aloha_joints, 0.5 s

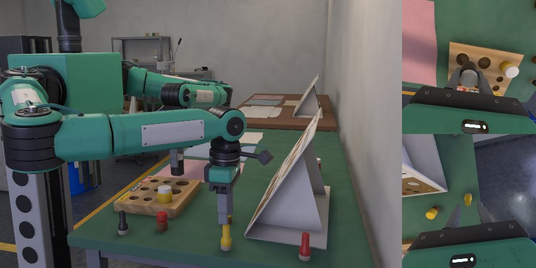R joints 81 49 -84 94 -96 89 -136, 629 -296 888, 1 0 -100, 0 -100 0, 40. L joints 79 19 -84 120 82 -98 99, 407 -2 910, 0 1 -100, -2 -100 -1, 41. Torso joints 585. Base. Camera 803 -1067 1250, -28 94 -22, 96 28 -2
[1.376, 0.333, -1.458, 2.102, 1.430, -1.715, 1.733, 0.37, 1.414, 0.857, -1.466, 1.633, -1.680, 1.554, -2.369, 0.37, 0.585, 0.000, 0.000, 0.000]

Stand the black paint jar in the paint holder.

[1.348, 0.207, -1.492, 1.998, 1.377, -1.695, 1.754, 0.33, 1.414, 0.857, -1.466, 1.634, -1.680, 1.554, -2.368, 0.37, 0.586, 0.000, 0.000, 0.000]
